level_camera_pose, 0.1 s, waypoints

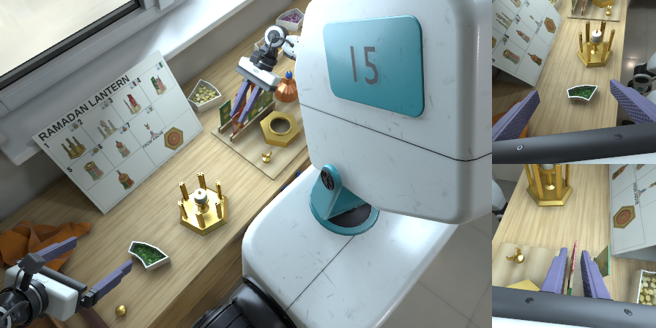R -23 859 682, -43 77 -48, -75 0 67, 25. L -312 735 208, 25 74 62, 93 0 -37, 128. Base. Camera 978, 0 86 51, 100 0 0
R494715421457577452425500567025 L422684302525574562593500463128 B500500500

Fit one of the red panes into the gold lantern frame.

R494715421458577452425500566000
